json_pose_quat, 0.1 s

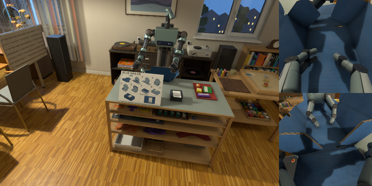R 591 -130 815, 14 86 -50, 99 -16 0, 126, tips 0 -102 126, 12 103 129, -12 101 130. L 609 -3 822, 4 -67 -74, -99 7 -13, 41, tips 0 29 145, 12 -29 146, -12 -29 146. Base. Camera 2476 37 1754, -83 -13 -54, -18 98 3
{"right": {"position": [0.591, -0.130, 0.815], "rotation": [0.324, -0.660, -0.560, -0.382], "gripper": 0.126, "thumb": [0.000, -0.102, 0.126], "index": [0.012, 0.103, 0.129], "middle": [-0.012, 0.101, 0.130]}, "left": {"position": [0.609, -0.003, 0.822], "rotation": [0.219, 0.619, -0.699, 0.283], "gripper": 0.041, "thumb": [0.000, 0.029, 0.145], "index": [0.012, -0.029, 0.146], "middle": [-0.012, -0.029, 0.146]}, "base": [0.000, 0.000, 0.000]}

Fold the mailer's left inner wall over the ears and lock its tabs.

{"right": {"position": [0.604, -0.122, 0.815], "rotation": [0.333, -0.648, -0.574, -0.375], "thumb": [0.000, -0.103, 0.125], "middle": [-0.012, 0.102, 0.129]}, "left": {"position": [0.608, -0.002, 0.820], "rotation": [0.219, 0.619, -0.699, 0.281], "gripper": 0.043, "thumb": [0.000, 0.031, 0.145]}}
